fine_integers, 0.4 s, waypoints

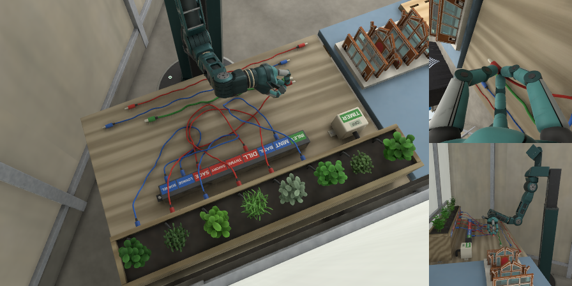R 331 358 87, -26 67 -70, 26 -65 -72, 6, tips 0 -14 152, 8 5 152, -9 5 152. Base. Camera 938 197 1057, -36 -6 -93, -6 100 -4
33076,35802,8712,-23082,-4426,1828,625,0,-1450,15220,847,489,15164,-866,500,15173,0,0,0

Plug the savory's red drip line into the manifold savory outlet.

27629,22921,9391,-23166,-3852,1698,0,0,-1463,15225,-422,-193,14427,399,-180,14435,-6,0,-1
